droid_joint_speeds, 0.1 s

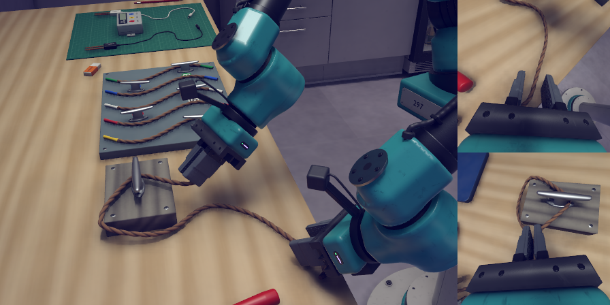R joints -18 59 70 97 -25 76, 818 25 918, 77 3 -64, 6 -100 2, 6. L joints 8 49 82 49 44 68, 716 209 873, 31 -73 -60, -92 -40 1, 32. Camera 1045 661 1383, -35 -77 -54, -90 43 -3

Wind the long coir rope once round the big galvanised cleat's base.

[0.00, 0.00, 0.00, 0.00, 0.00, 0.00, 1.00, 0.00, 0.00, 0.00, 0.02, 0.00, -0.03, 0.66]
